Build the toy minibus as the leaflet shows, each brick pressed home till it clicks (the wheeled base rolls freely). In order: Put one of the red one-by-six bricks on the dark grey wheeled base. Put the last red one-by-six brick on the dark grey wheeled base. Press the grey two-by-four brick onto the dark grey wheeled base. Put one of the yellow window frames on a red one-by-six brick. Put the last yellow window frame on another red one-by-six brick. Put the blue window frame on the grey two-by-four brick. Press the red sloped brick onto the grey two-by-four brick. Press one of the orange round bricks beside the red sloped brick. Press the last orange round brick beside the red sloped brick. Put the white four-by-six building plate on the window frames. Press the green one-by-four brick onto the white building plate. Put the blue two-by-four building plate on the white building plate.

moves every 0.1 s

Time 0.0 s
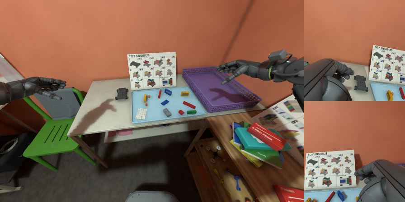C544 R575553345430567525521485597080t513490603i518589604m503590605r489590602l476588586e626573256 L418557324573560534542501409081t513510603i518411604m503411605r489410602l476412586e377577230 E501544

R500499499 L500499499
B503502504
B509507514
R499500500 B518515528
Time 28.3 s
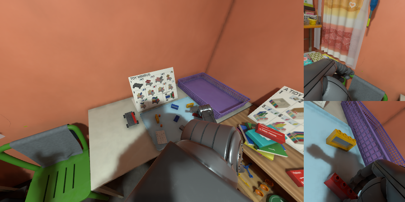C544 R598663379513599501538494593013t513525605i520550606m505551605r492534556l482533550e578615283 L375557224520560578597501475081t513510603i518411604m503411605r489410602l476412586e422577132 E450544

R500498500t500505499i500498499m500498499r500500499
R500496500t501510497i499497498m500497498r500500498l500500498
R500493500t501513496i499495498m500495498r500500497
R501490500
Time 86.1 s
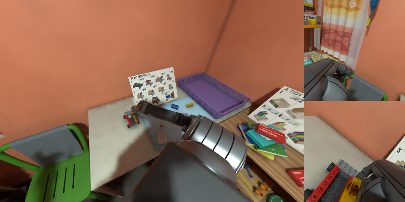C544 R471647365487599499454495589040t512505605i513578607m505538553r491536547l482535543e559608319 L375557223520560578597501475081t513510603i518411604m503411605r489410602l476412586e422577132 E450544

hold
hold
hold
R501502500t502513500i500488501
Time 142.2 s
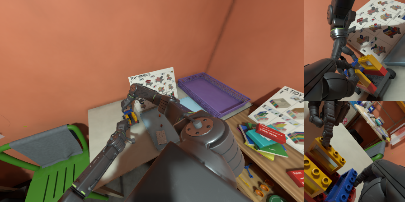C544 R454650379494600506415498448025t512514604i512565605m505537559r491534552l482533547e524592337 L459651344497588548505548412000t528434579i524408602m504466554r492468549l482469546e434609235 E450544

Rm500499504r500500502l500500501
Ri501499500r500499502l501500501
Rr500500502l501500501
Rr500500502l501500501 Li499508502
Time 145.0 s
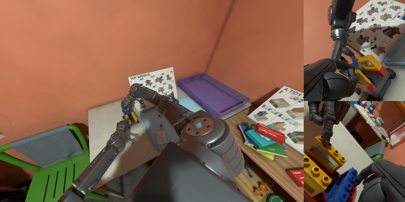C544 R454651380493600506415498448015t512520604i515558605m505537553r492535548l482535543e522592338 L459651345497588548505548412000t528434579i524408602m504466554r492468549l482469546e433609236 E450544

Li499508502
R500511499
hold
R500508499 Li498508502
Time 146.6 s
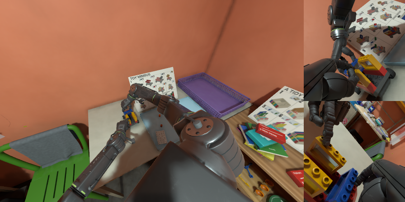C544 R454651379494600506415498448015t512520604i513558605m505537553r492536547l482535543e523592337 L459651345497588548505548412000t528434579i524408602m504466554r492468549l482469546e434609235 E450544

Rt502515497i502485496
Rt502514497i501486496
hold
Rt502513497i502487497
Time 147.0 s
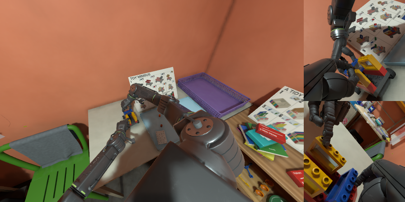C544 R454651379494600506415498447016t512519604i512558605m505537553r492536547l482535543e523592337 L459651345497588547505548412000t528434579i524408602m504466554r492468549l482469546e434609235 E450544

R501500499i502488497
R501499499
R501498499500501500500t501512497
R501499499502502500500 Li498508502
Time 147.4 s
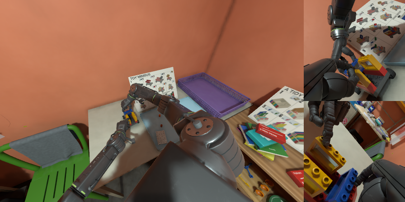C544 R454651379494600506415498448016t512519604i513558605m505537553r492536547l482535543e523592337 L459651345497588548505548412000t528434579i524408602m504466554r492468549l482469546e434609235 E450544

R501499499504503501500
R500500499504503502500
R500500499503502502500
R500500499502501502500
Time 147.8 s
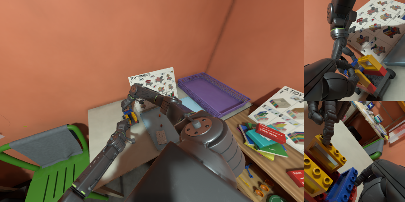C544 R454651379493599510413499450016t512519604i513558605m505537553r492536547l482535543e526593337 L459651344497588548505548412000t528434579i524408602m504466554r492468549l482469546e434609235 E450544

R501501498
R500502498
R500502498 Li499508503
hold
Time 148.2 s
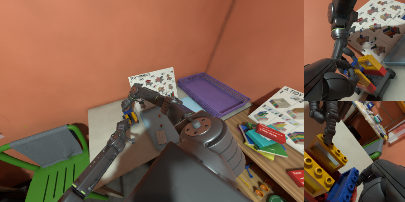C544 R454651379492599511413498450016t511519604i513558605m505537553r492536547l482535543e527594337 L459651344497588547505548412000t528434579i524407602m504466554r492468549l482469546e434609235 E450544

hold
hold
R500503499t501519495i502482494
R500504499t502526492i503475491
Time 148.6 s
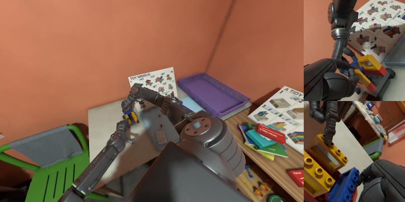C544 R454652379492599511413498450016t511519604i512558605m505537553r492536547l482535543e527594337 L459651345497588547505547412000t528434579i524407602m504466554r492468549l482469546e434609235 E450544

R500506499t503527491
R500508499t503527491
R500510499
R500510500i505475490
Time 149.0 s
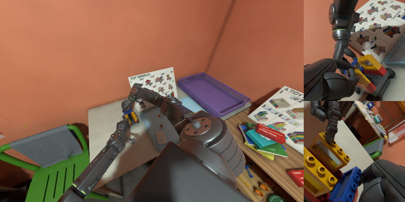C544 R454653380491599511413498451015t510520604i512558605m505537553r492536547l482535543e526594337 L459651345497588547506547412000t528434579i524407602m504466554r492468549l482469546e433609235 E450544

R500510499
R500511499500500499500
Rt505526492
hold
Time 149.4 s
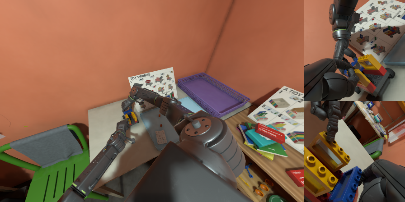C543 R454653380491599512413498451015t510520604i512557605m505537553r492536547l482535543e525594337 L459651345497588547506547412000t528434579i524407602m504466554r492468549l482469546e433609236 E450544

R500508499
R500505499 Li500510503
R500503499
R500502499
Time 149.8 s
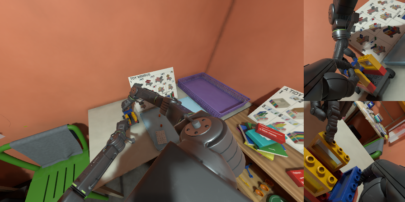C544 R454653380492599511413499451015t511519604i513557605m505537553r492536547l482535543e526594337 L459651345497588547506547412000t528434579i524407602m504466554r492468549l482469546e434609236 E450544

Li499510502
hold
hold
Li499511503
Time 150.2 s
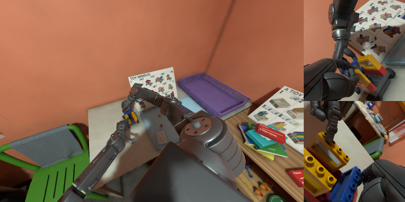C544 R454653379492599511413499451015t511519604i513557605m505537553r492536547l482535543e526594337 L459651345497588547506547412000t528434579i524407601m504466554r492468549l482469546e433609235 E450544

Li499510503
hold
hold
R501502499t502514497i502487497
R501501499t500499500i500499500
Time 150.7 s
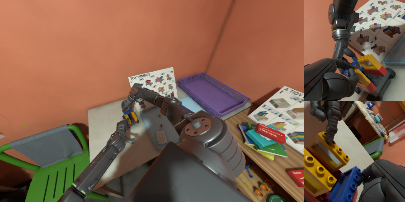C544 R454653379492599511413499451016t511519604i513558605m505537553r492536547l482535543e526594337 L459651345497588547506547412000t528434579i525407601m504466554r492468549l482469546e434609235 E450544

Ri500501500 Li498511504
R500500499t500498500i500501500
Rt500498500i500501500 Li498511504
R500497499t500497500i500502500
